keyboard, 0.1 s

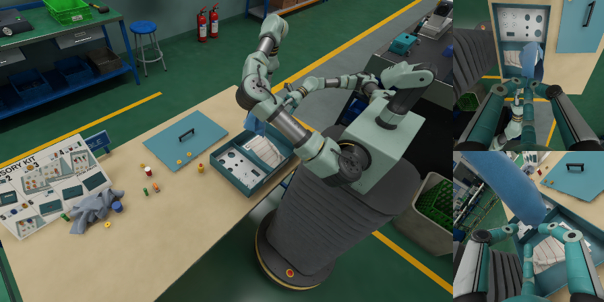R 319 801 948, -74 41 -53, 12 86 49, 39, tips 0 -27 146, 24 14 147, -24 14 147. L 188 580 857, 0 100 0, -97 0 24, 0, tips 0 4 148, 7 -6 148, -9 -6 148. Base. Camera 1062, 4 77 64, 100 -5 0

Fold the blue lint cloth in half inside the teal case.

R> d1 s1 e1 j1 L> d1 q3 z4
